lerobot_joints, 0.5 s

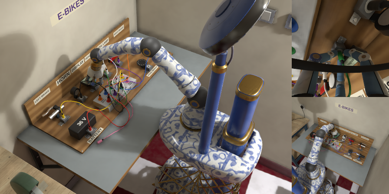R joints -7 43 3 78 -13 44 17, 675 66 60, 28 -7 -96, 96 0 28, 19, tips 0 -17 147, 16 9 147, -14 9 147. Torso joints 505. Base. Camera -342 1078 1387, 38 -58 -72, -84 -54 -1
{"j1.pos": -6.5, "j2.pos": 42.9, "j3.pos": 3.4, "j4.pos": 78.3, "j5.pos": -12.6, "j6.pos": 43.9, "j7.pos": 17.3, "grip.pos": 13, "thumb_x.pos": 0.0, "thumb_y.pos": -17.0, "thumb_z.pos": 146.7, "index_x.pos": 16.1, "index_y.pos": 9.2, "index_z.pos": 147.3, "middle_x.pos": -14.3, "middle_y.pos": 8.7, "middle_z.pos": 147.0, "t1.pos": 504.9, "forward.pos": 0.0, "left.pos": 0.0, "turn_left.pos": 0.0}

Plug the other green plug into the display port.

{"j1.pos": -3.6, "j2.pos": 39.2, "j3.pos": 5.2, "j4.pos": 86.0, "j5.pos": -11.0, "j6.pos": 33.7, "j7.pos": 15.4, "grip.pos": 12, "thumb_x.pos": 0.0, "thumb_y.pos": -16.3, "thumb_z.pos": 146.6, "index_x.pos": 14.4, "index_y.pos": 8.2, "index_z.pos": 147.1, "middle_x.pos": -14.0, "middle_y.pos": 8.6, "middle_z.pos": 146.9, "t1.pos": 504.9, "forward.pos": 0.0, "left.pos": 0.0, "turn_left.pos": 0.0}
